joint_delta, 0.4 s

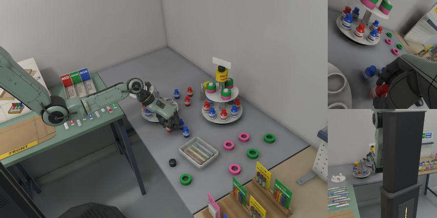R joints 17 13 79 -28 -68 53, 603 -240 52, 0 0 -100, 43 -90 0, 23, tips 20 34 148, 31 77 150, 7 75 150, -13 49 73. Torso joints 797. Base. Camera 42 -989 893, 46 63 -62, 73 -67 -14

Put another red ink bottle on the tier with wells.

R507480608572472337486t502518495i499491497m500490496r500501496
